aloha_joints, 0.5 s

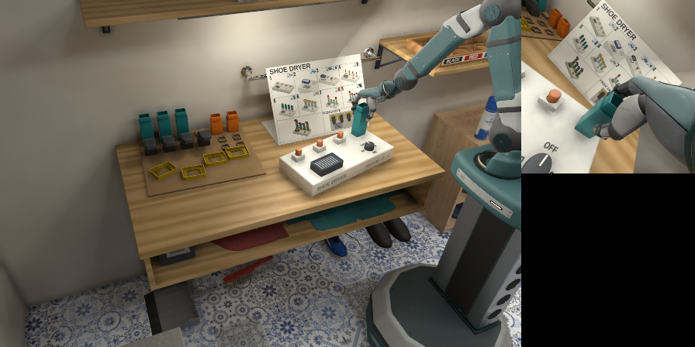R joints 74 19 128 -11 5, 219 -479 945, 8 -9 -99, 22 -97 10, 45, tips 15 17 124, 24 77 125, 7 77 125. Torso joints 628. Base. Camera 1089 669 1751, -29 -73 -62, -93 36 1
[1.285, 0.339, 2.239, -0.184, 0.082, 0.47, 0.015, 0.017, 0.124, 0.024, 0.077, 0.125, 0.007, 0.077, 0.125, 0.628, 0.000, 0.000, 0.000]

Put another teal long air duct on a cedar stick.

[1.285, 0.201, 2.209, -0.017, 0.082, 0.47, 0.015, 0.017, 0.124, 0.024, 0.077, 0.125, 0.007, 0.077, 0.125, 0.628, 0.000, 0.000, 0.000]
